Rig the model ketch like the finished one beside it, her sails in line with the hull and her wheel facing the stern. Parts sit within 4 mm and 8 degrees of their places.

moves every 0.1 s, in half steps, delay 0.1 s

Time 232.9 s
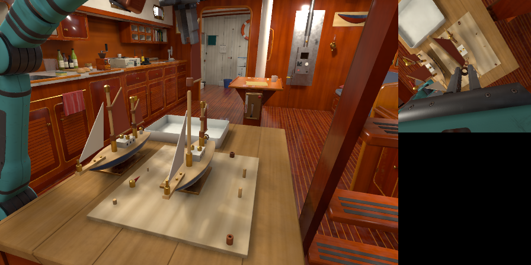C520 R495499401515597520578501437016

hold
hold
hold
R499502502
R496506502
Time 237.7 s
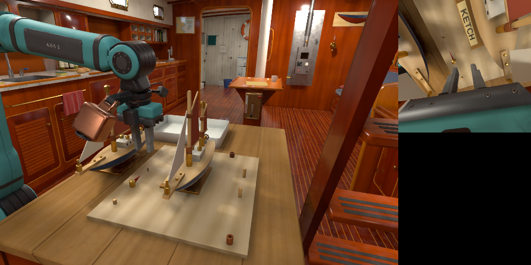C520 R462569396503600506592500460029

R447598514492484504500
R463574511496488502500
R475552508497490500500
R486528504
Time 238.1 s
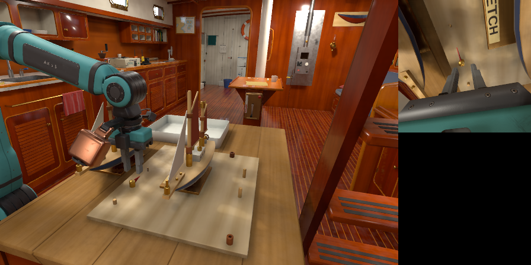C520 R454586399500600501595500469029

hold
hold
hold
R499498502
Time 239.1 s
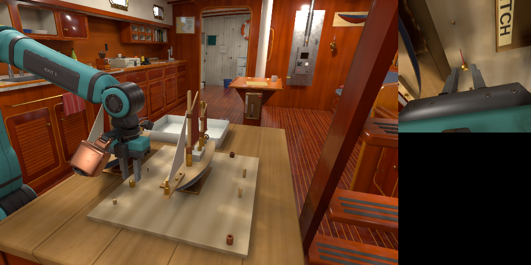C520 R452593399500600500596500472029

R499524502
hold
R497502500
hold
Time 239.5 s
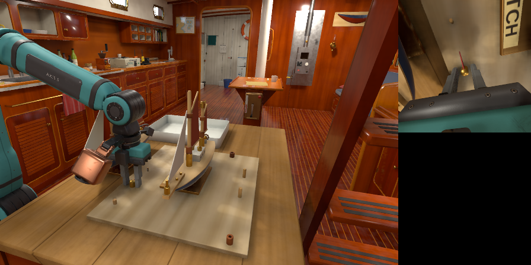C520 R452597399500600500596500472029

R498498499500500500483
hold
hold
R499498502
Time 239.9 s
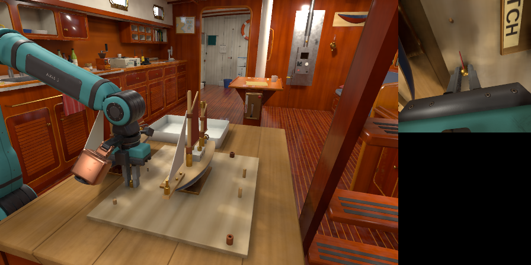C520 R452597399500600500596500472016

hold
R499498502500500500494
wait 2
R497478500
R497454500
R500418500
R504388501
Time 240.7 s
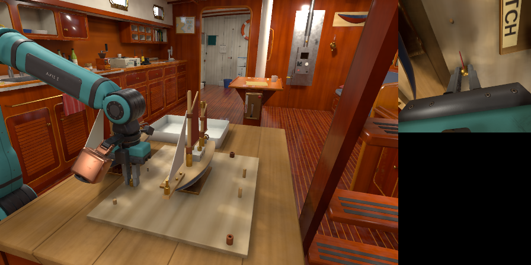C520 R452595399500600500596500472016

R512366502
R522354502497500500500
R533352501
R544352503
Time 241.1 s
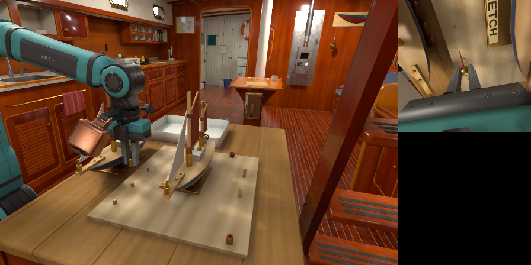C520 R454577399500600500596500472016

R554354503
R564358504499500502500
R573362503
R581366505
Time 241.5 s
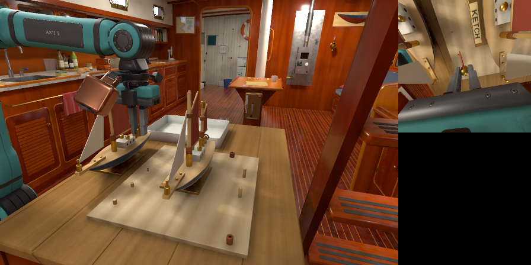C520 R462554400500600498596500472016

R589372506497500500500
R596378506
R601390506
R603404507
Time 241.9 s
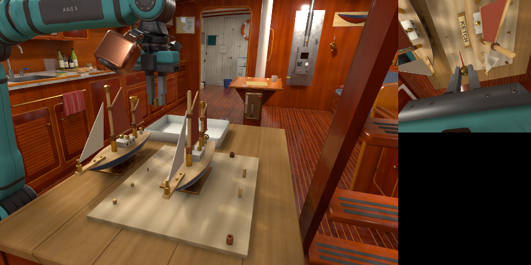C520 R475534400499600497596500472016

R596436506500498500500
R581468505
R557500503
R533516501
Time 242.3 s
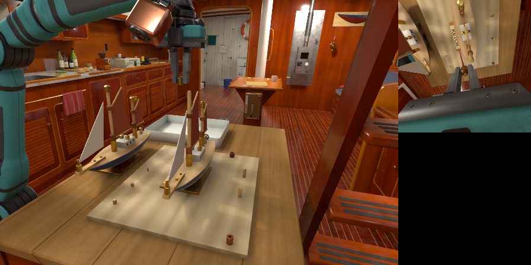C520 R490522401499600497596500473016

R514518501
hold
hold
hold
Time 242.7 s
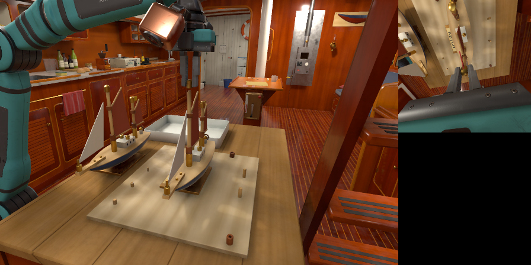C520 R494524401499600497596500473016

hold
R497500500
hold
R496502502
R496504502
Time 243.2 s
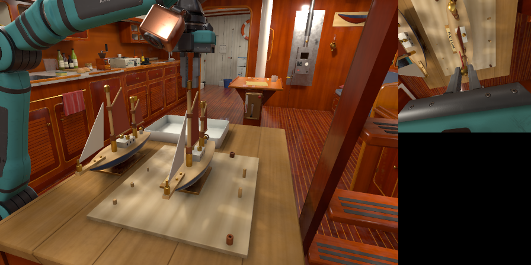C520 R494525401499600497596500473016

R496506502
R497510500
R497514500
R497520500498500499500
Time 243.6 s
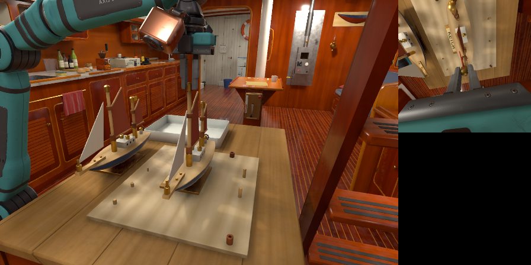C520 R494526401499600497596500473016

R497520500
R497518500
hold
hold
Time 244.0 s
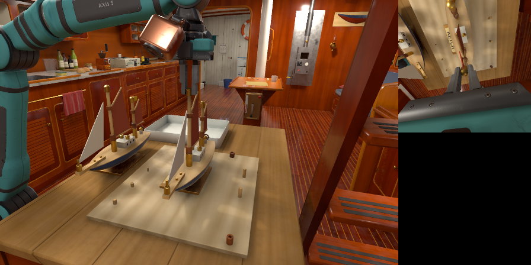C520 R494530401500600496596499473016

hold
R500500500
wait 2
R500500500500500500514
hold
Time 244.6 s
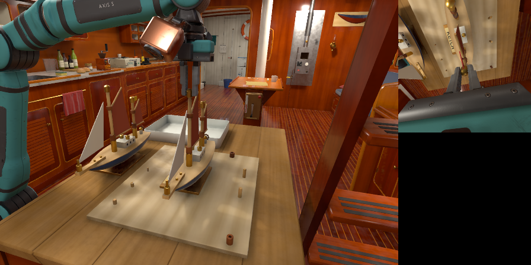C520 R494530401500600496596499473016

hold
hold
R497496500
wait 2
R497482500
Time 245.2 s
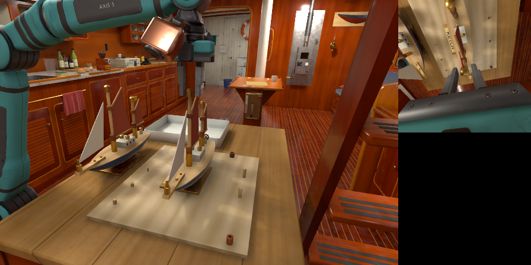C520 R495530401499600496596499473030

R497464500
R497438503
R497420503
R499416504
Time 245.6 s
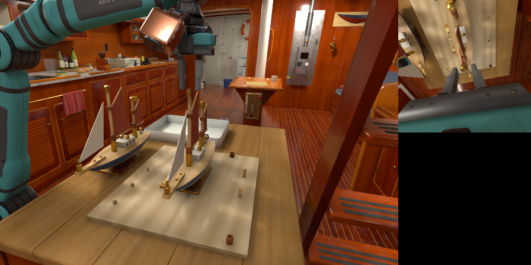C520 R495525401500600496596499473030

R497422503
R497440503
R497458503
R497476503
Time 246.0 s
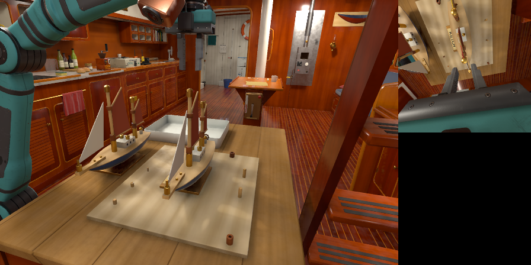C520 R495513402500600496596499473030

hold
hold
R497496500
hold
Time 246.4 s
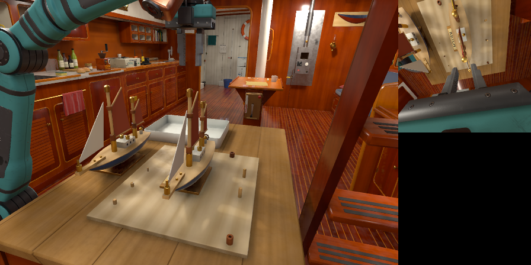C520 R495512402500600496596499473030

hold
hold
hold
hold
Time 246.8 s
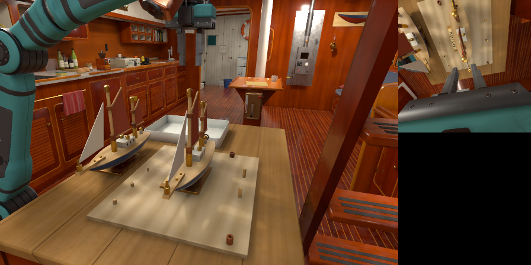C520 R495511402499600496596499473030

hold
hold
hold
hold
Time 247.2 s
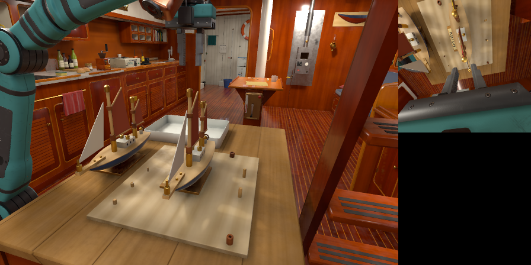C520 R495511402499600496596499473030

done
